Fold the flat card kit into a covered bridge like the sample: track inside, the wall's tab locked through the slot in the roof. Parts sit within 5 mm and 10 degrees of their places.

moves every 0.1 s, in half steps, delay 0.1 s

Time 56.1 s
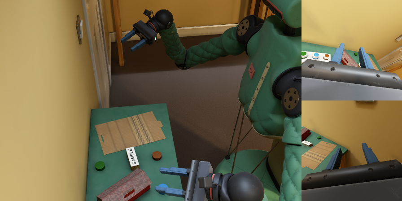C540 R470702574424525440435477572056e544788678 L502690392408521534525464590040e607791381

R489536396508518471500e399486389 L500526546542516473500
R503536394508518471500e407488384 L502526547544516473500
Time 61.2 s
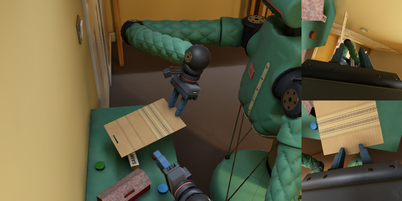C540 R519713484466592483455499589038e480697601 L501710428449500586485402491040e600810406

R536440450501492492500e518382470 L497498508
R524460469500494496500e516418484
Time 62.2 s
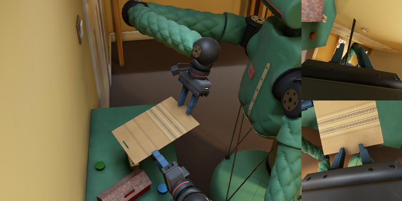C540 R525702474471594483450500586038e484669593 L500711429450500587485402492040e599810406

L482498532e484506518
L479500538500498498500e481506520
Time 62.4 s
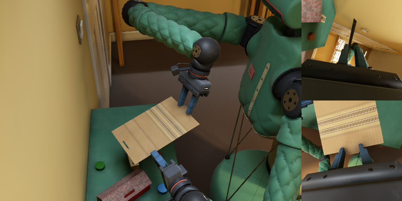C540 R525702474471594483450500586038e484669593 L498711432450500587485402491018e598811407

L484500534
L491498523
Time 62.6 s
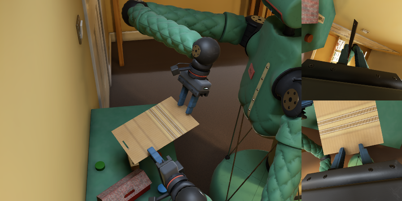C540 R525703474471594483450500586038e484669593 L496712436450500586484402491018e596811409

L497496512
L499496506500500500482
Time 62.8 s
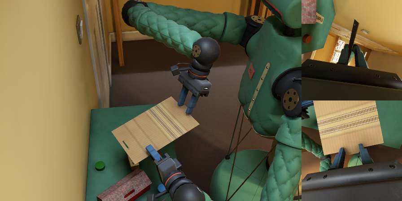C540 R525703474471594483450500586038e484669593 L495712438449500586484402490018e595811409

hold
hold
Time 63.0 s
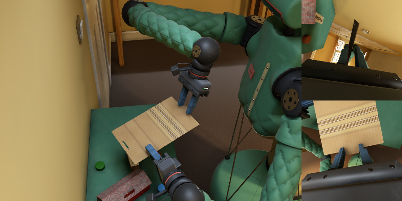C540 R525703474471594483450500586038e484669593 L495712438449500586484402490018e595811410

hold
R502498502500500500514
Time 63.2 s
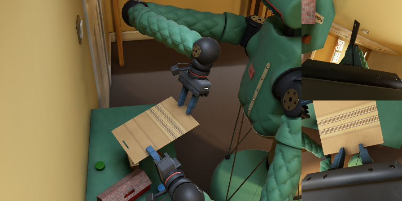C540 R525703474471594483450500586038e484669593 L494712438449500586484402490000e595811410

hold
hold
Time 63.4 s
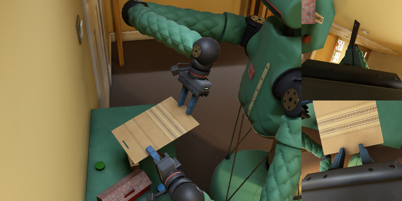C540 R525703474471594483450500586039e484669593 L494712438449500586484402490000e595811410

hold
R502494502498498500500
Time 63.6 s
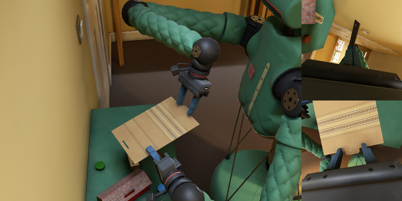C540 R525703474471594483450500586052e484669593 L494712438449500586484402490000e595811410

R503486506496490500500
R505476511494480499500
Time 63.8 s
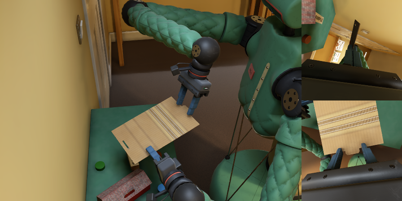C540 R525702474471594482448501586052e484669593 L495712438449500586484402490000e595811410

R504472517490464503500
R499472522485450506500
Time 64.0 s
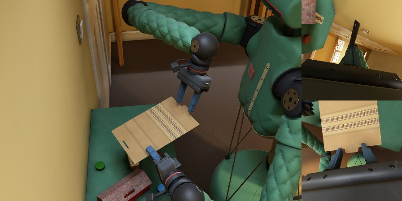C540 R526699475473593477440503580052e484670596 L494712438449500586484402490000e595811410

R495480526483442510500
R494488530480438512500
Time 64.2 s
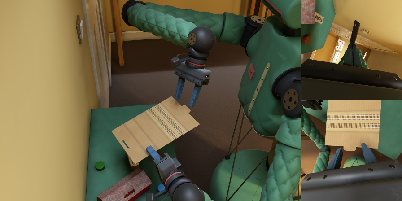C540 R525697478477590463421505562052e482677606 L495711438449500586484402490000e595811410

R492492531480438518500
R492492531477442521478
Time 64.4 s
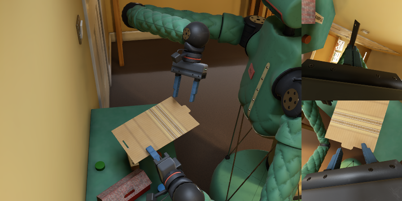C540 R524696480481587454412505546052e482681611 L494712438449500586484402490000e595811410

R492494531475444527500
R492496533474446531500
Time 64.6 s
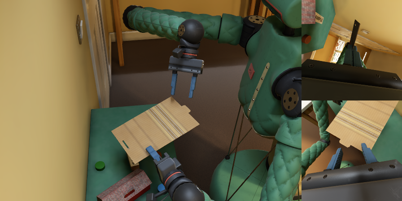C540 R523695484485581443403500526044e482688620 L495711438449500586484402490000e595811410

R490496533476450535500
R490496531475454539500
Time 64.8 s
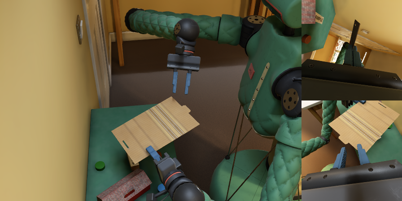C540 R522695487487573433401489507030e483696629 L495711438449500586484402490000e595811410

R490500529473456543500
R490502529472460545500
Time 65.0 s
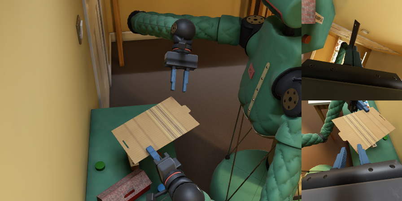C540 R521695490489565425404474492030e485704638 L495711438449500586484402490000e595811410

R487506527474464549500e535568579
R485508520474468551500
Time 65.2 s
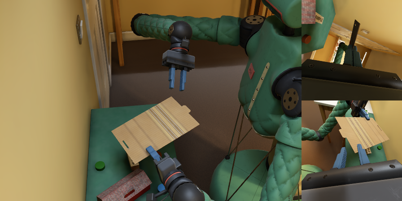C540 R519696493490555417412456482030e488712647 L495712438449500586484402490000e595812410

R484512516473472555500
R482518512475478555497
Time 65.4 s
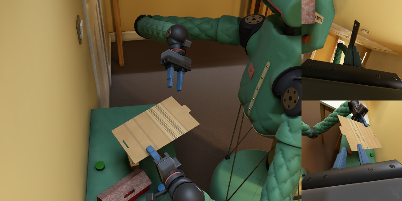C540 R518697495490544411425438478030e492718654 L495711438449500586484402490000e596811410

R481518504477482558500
R482518498477486560495e528554532
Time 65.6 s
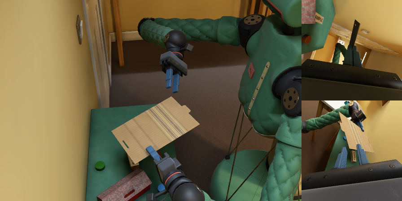C540 R515699496489533406442421479027e496725660 L495711438449500586484402490000e596811410

R483518490479490558500e522550519
R482516484482494550493e516552502
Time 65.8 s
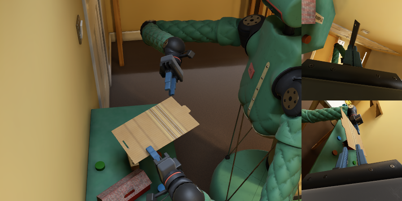C540 R513702495487523403462409484022e498731663 L495712438449500586484402490000e595811410

R486514470488496535500e502544480
R492508465494498517500e490528467
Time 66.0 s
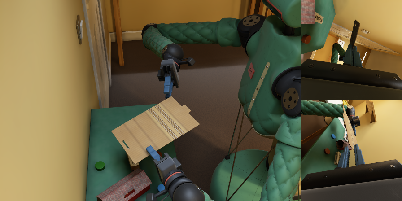C540 R511704493486515402479403489015e500736663 L495711438449500586484402490000e595811410

R497502471
R498500482
